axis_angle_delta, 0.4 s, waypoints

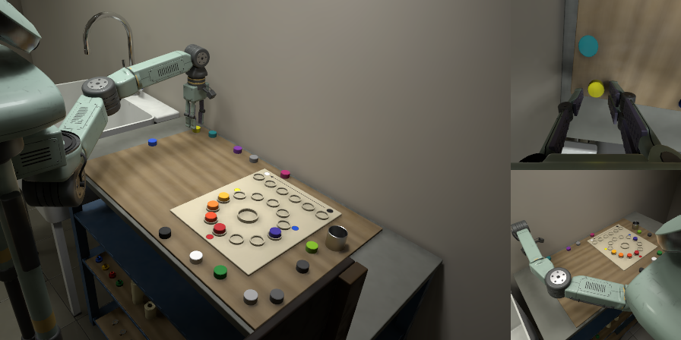R 827 252 50, 0 0 -100, -99 -17 0, 42. Base. Camera -28 -850 678, 64 58 -51, 71 -70 9

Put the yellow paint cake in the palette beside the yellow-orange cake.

position: 0.0 -0.3 -1.4; rotation: -0.02 -0.05 -1.00 0.8; gripper: 2.2
base: 0.0 0.0 0.0
